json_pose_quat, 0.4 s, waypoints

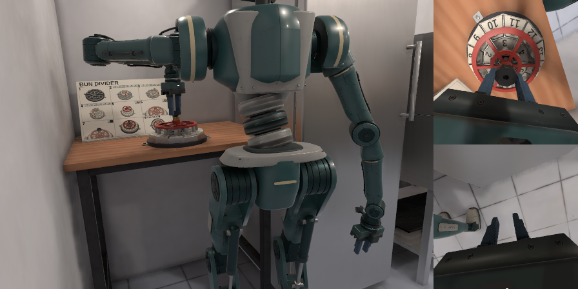R 77 -428 442, 24 2 -97, 7 -100 0, 30. L 384 251 1005, 0 0 -100, -81 59 0, 41. Base. Camera -830 315 1131, 96 -18 -22, -20 -98 -4
{"right": {"position": [0.077, -0.428, 0.442], "rotation": [0.006, -0.992, -0.035, -0.123], "gripper": 0.030}, "left": {"position": [0.384, 0.251, 1.005], "rotation": [0.001, -0.452, 0.892, 0.001], "gripper": 0.041}, "base": [0.000, 0.000, 0.000]}

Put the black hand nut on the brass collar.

{"left": {"position": [0.385, 0.250, 1.004], "rotation": [0.000, -0.030, 1.000, -0.001], "gripper": 0.032}}
